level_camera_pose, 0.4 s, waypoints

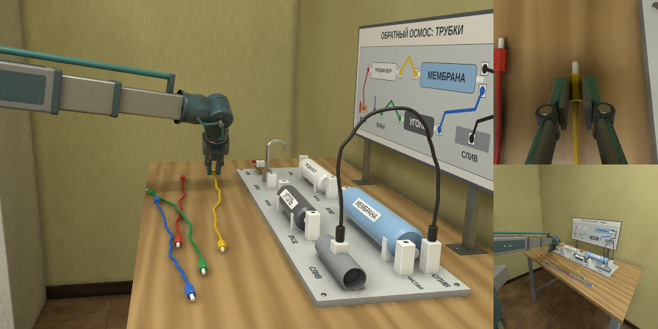R -92 326 1356, -9 79 61, 99 0 15, 13. Base. Camera 1209, 0 22 97, 100 -1 0
R477581589491579561599500515013 B500500500

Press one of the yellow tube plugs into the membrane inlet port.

R495569579493598520594500535000
